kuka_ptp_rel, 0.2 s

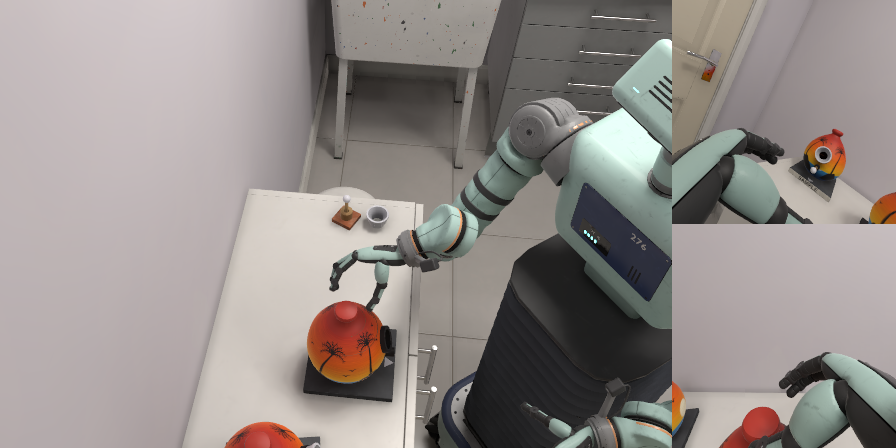R joints 31 10 -16 134 24 -133 131, 496 -183 222, 64 26 -72, 50 -86 13, 58, tips 13 4 105, 17 75 106, 3 74 106. L joints -19 11 -11 141 34 -38 70, 375 133 147, 50 -83 -26, -87 -48 -11, 81, tips 13 10 103, 18 -89 104, 3 -89 105. Torso joints 244. Base. Camera 827 334 1188, -31 -54 -78, -87 50 0

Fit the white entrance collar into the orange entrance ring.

R: GRIP(58.0)
SET_base({forward 0.0, left 0.0, turn_left -0.89})
